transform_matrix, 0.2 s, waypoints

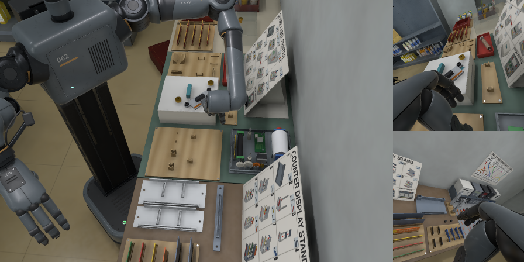R 539 -319 476, 0 0 -100, 100 0 0, 96, tips 17 -13 122, 29 106 123, 6 107 125, -18 107 121. L 373 335 142, 9 17 -98, 96 -29 3, 42, tips 17 -14 124, 26 -73 125, 6 -72 125, -13 -40 67. Base. Camera 1017 -272 1125, -50 39 -77, 65 76 -5
right matrix: -0.001 1.000 -0.001 0.539 1.000 0.001 0.001 -0.319 0.001 -0.001 -1.000 0.476; gripper: 0.096; thumb: 0.017 -0.013 0.122; index: 0.029 0.106 0.123; middle: 0.006 0.107 0.125; ring: -0.018 0.107 0.121
left matrix: 0.281 0.956 0.086 0.373 0.941 -0.292 0.169 0.335 0.187 0.034 -0.982 0.142; gripper: 0.042; thumb: 0.017 -0.014 0.124; index: 0.026 -0.073 0.125; middle: 0.006 -0.072 0.125; ring: -0.013 -0.040 0.067
base: 0.000 0.000 0.000

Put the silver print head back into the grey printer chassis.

right matrix: 0.000 1.000 0.000 0.539 1.000 0.000 0.000 -0.319 0.000 0.000 -1.000 0.476
left matrix: 0.185 0.982 0.039 0.313 0.976 -0.188 0.105 0.351 0.111 0.019 -0.994 0.144; gripper: 0.032; thumb: 0.017 -0.020 0.124; index: 0.025 -0.070 0.125; middle: 0.006 -0.070 0.125
